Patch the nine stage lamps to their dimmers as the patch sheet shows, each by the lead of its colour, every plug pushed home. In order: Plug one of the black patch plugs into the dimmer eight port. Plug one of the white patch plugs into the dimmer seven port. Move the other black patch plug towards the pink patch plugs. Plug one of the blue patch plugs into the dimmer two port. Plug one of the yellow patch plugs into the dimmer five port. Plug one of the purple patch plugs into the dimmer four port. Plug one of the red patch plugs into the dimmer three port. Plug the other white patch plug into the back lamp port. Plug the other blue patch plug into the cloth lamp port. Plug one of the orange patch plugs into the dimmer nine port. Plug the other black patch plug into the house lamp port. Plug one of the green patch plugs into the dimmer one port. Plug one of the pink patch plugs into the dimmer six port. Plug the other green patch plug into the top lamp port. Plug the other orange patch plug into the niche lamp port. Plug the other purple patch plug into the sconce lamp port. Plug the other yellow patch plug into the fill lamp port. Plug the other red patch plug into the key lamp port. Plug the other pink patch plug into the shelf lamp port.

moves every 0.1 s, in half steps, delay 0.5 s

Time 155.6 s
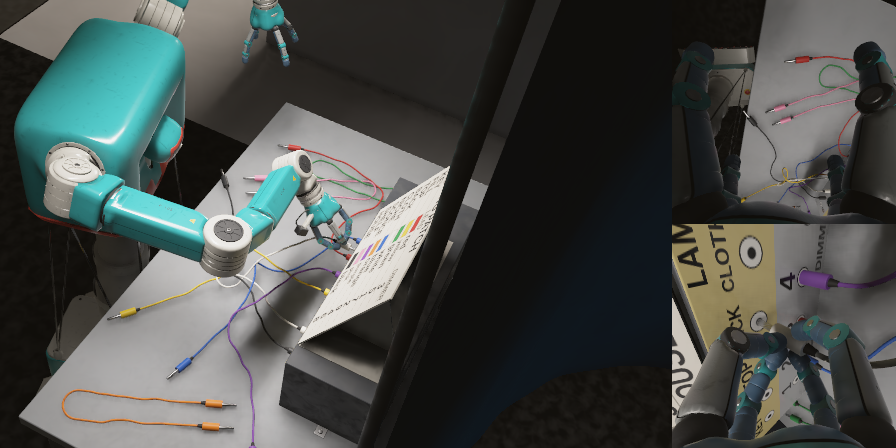C548 R549848544562573472482549586007t500494619i517500624m500514622r496500617e484800495 L497804660517599497581488557126t500573623i573500623m500427623r428500623e450760723

R529496484t500510493m500473482r515500489
R523496486i469500480
R520496489
Rt500511493
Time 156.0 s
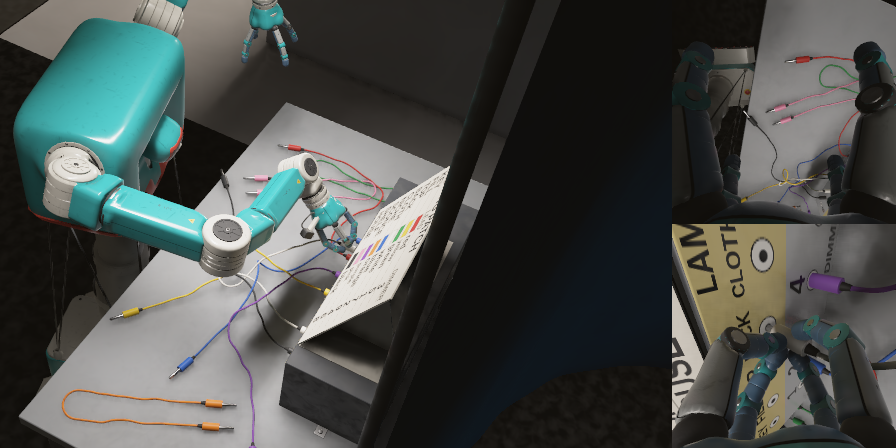C548 R552848543562573472481548586007t500494619i518500624m500514622r496500618e484800495 L497804660517599497581488557126t500573623i573500623m500427623r428500623e450760723

hold
Rm500473482
R517496490
R509496493t500504497i477500487m500482489r507500495
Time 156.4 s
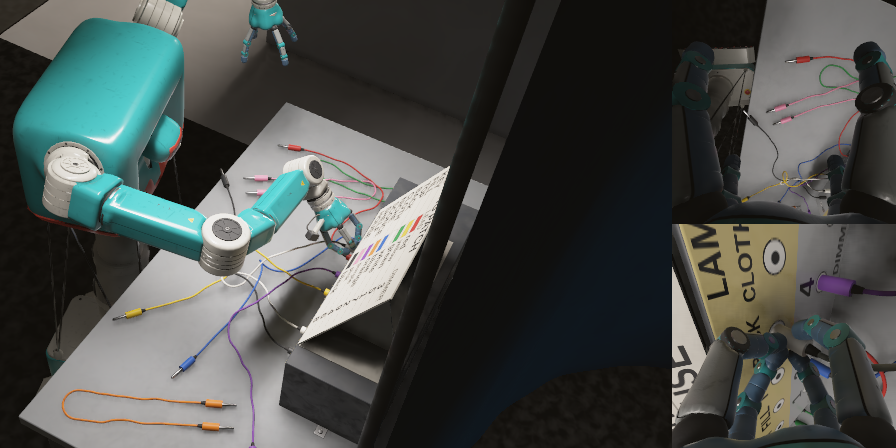C548 R554848542561574472481548586006t500494619i518500624m500514622r496500617e484800496 L496804660517598497581488557126t500573623i573500623m500427623r428500623e450760723

R499496497t500490502i494500496m500499498r491500503
R494492499t500483503i507500499m500511501r479500505
R488484503t500482503i509500499m500513501r479500505
R476468511t500488502i509500500m500513501
R461456514500502500500i505500500m500507500
R447460506505510504500m500502501
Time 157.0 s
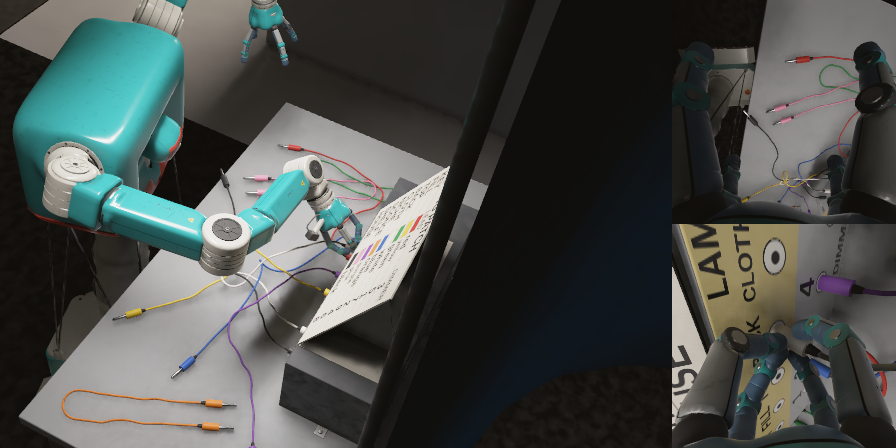C548 R554848542562574472481548586008t500493619i518500624m500514622r495500618e484800495 L497804660517599497581488557126t500573623i573500623m500427623r428500623e450760723

R438468493509518508500m500499500e496484483
R435478478513530510500i499500500e494488478
R436486468516540513500m500499500e492490477
R440492459515546515500e491478474
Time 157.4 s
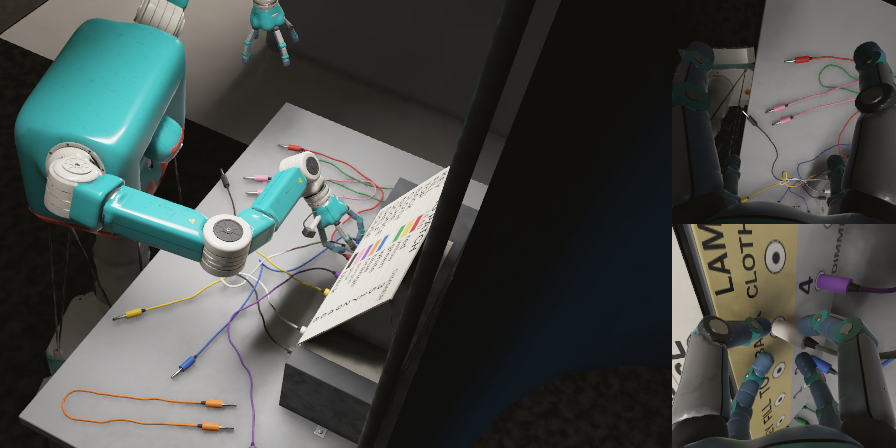C548 R550843543562573472482549586039t500474623i527500623m500527623r475500623e484797494 L497804660517599497581488557126t500573623i573500623m500427623r428500623e450760723

R441494455513546514500e490464472
R442500453511546514500e489460471
R443500451508548512500e489460471
R445502450506548511500e485462474
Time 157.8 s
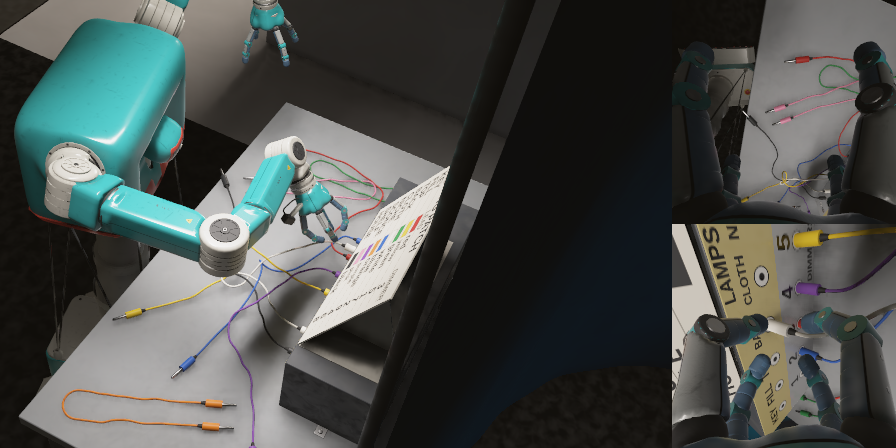C548 R537838541553579468495541591040t500474623i527500623m500527623r474500623e483795490 L497804660517599497581488557126t500573623i573500623m500427623r428500623e450760723

R446504448504548511500e483460473
R447506446500548509500e483462475
R447508446498548510500e482462477
R447510446496548509500e482460481
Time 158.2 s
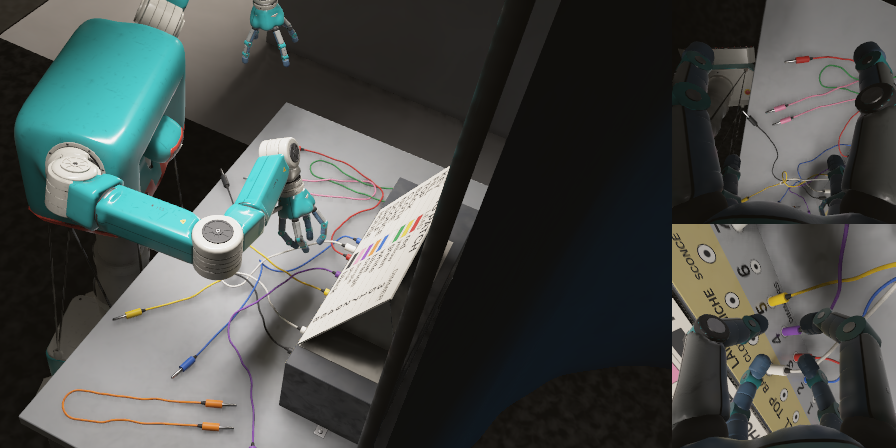C548 R522838529530587460527532591040t500474623i526500623m500527623r474500623e480787484 L497804660517599497581488557126t500573623i573500623m500427623r428500623e450760723

R447510446492548508500e482464481
R450514445491548507500e485486480
R452516444489546506500e485490480
R450520444487546505500e486490483
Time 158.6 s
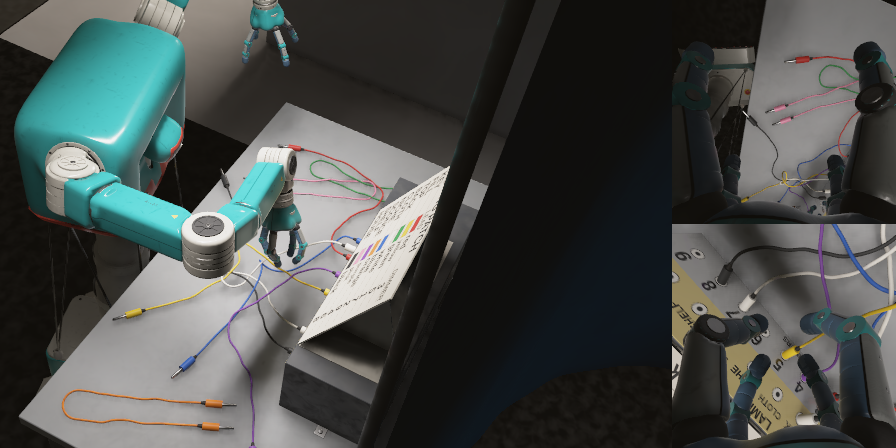C548 R510841518508589455555534576040t500474623i526500623m500527623r474500623e476779478 L497804660517599497581488557126t500573623i573500623m500427623r428500623e450760723

R450520445482544505500e486496481
R451524446481544505500
R454528445479542504500
R457532449477540503500e494508489
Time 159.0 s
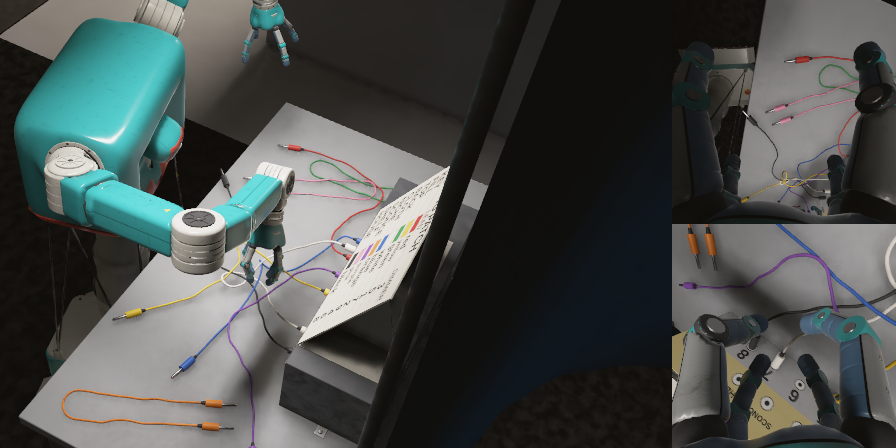C548 R498844506487585450576541550040t500474623i526500623m500527623r474500623e473774474 L497804660517599497581488557126t500573623i573500623m500427623r428500623e450760723

R461534455477534503500e502506501
R469534465486522503500e500514496
R479534473e496518489
R487520484
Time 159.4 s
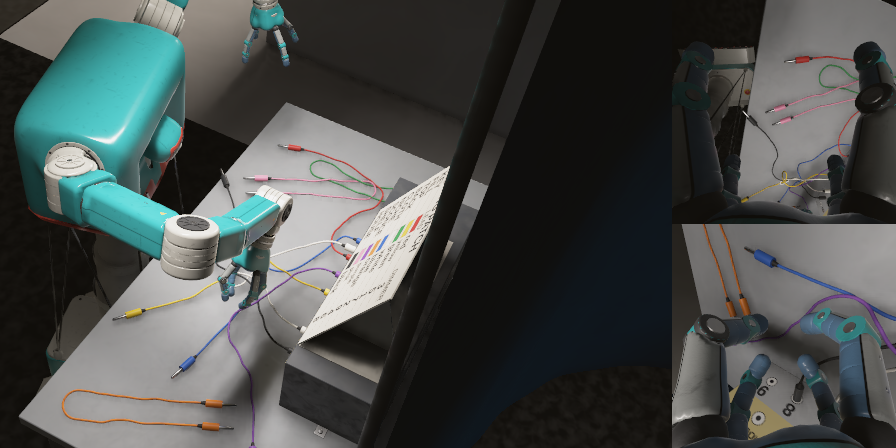C548 R487850494467577446586548516040t500474623i526500623m500527623r474500623e470775469 L497804660517599497581488557126t500573623i573500623m500427623r428500623e450760723

R495504496
R499498502498500499500
hold
R498496499
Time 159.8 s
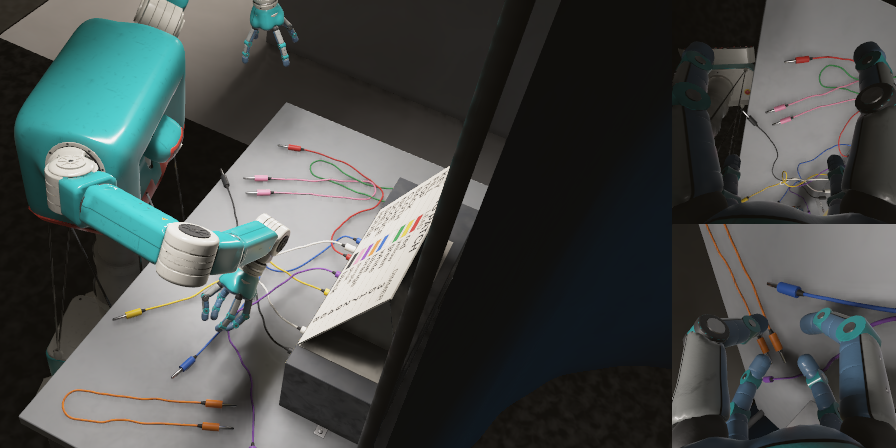C548 R481857486456571445586551496040t500474623i526500623m500527623r474500623e469778468 L497804660517599497581488557126t500573623i573500623m500427623r428500623e450760723

R495498496
R474508475501498498500
R453524453
R449542447500498500500
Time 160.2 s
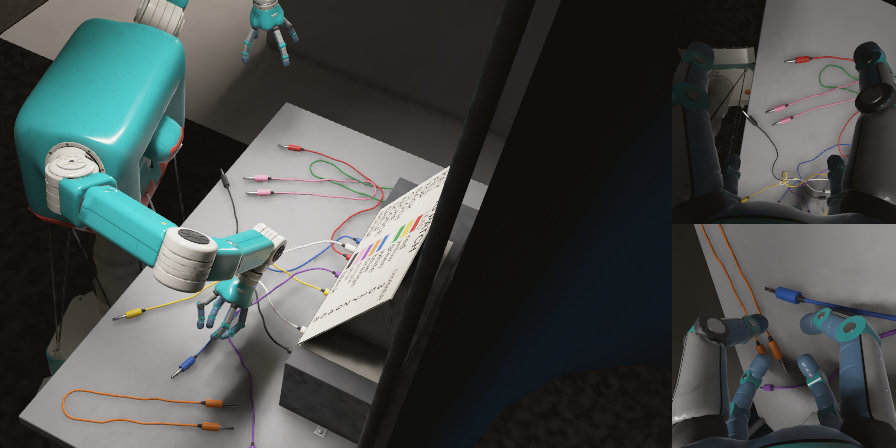C548 R480859485456570444586550496040t500474623i526500623m500527623r474500623e469778468 L497804660517599497581488557126t500573623i573500623m500427623r428500623e450760723

R458554456500496500500
R473552473
R486540487
R493520495
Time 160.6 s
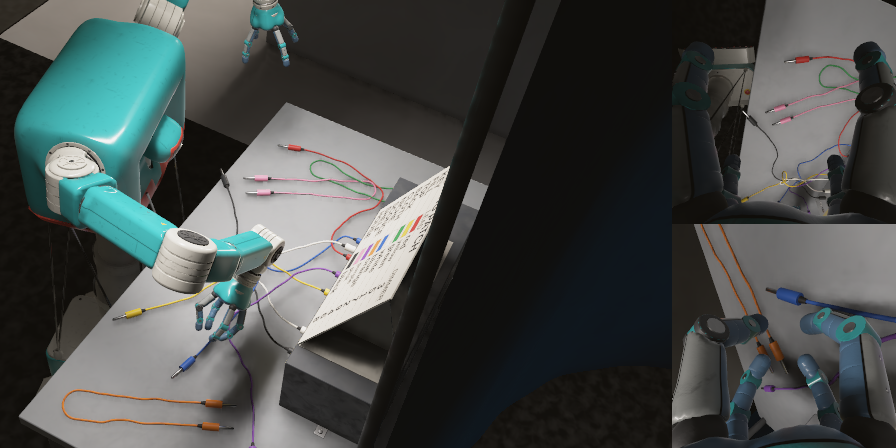C548 R476861482457571444587550497040t500474623i526500623m500527623r474500623e466779463 L497805660517599497581488557126t500573623i573500623m500427623r428500623e450760723

hold
Ri501500501
hold
Ri502500501
